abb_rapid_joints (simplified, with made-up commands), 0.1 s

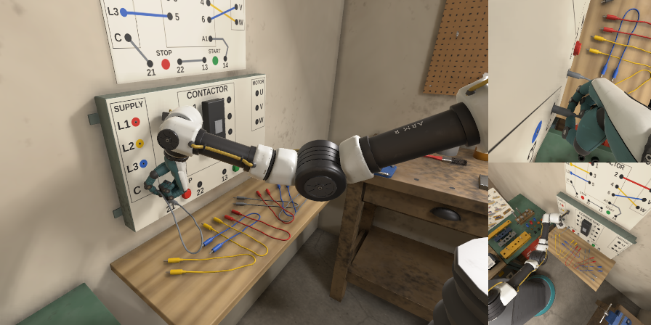R joints 48 28 57 16 -88 142, 618 -520 198, 79 12 -60, -51 -40 -76, 0, tips 16 37 104, 20 55 108, 6 43 66, -10 40 59, -21 40 53. Torso joints 448. Base. Camera 471 105 549, -14 -90 -41, -99 16 -2
MoveAbsJ [48.3,28.3,57.4,16.3,-87.6,142.2], v10, fine, tool0;
g_MoveTo 0.0;
Set_thumb [15.8,36.8,104.2];
Set_index [20.2,54.6,107.9];
Set_middle [6.1,43.4,65.7];
Set_ring [-9.8,40.1,58.7];
Set_little [-21.3,39.8,53.3];
Set_torso [448.0];
Set_base [0.0,0.0,0.0];

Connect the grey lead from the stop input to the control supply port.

MoveAbsJ [49.8,28.4,55.1,15.9,-86.5,141.1], v100, fine, tool0;
Set_thumb [18.8,46.0,100.4];
Set_index [21.2,42.6,100.6];
Set_middle [6.1,43.9,63.7];
Set_ring [-9.9,40.7,57.5];
Set_little [-21.2,40.6,52.0];
Set_base [0.2,-0.2,0.0];
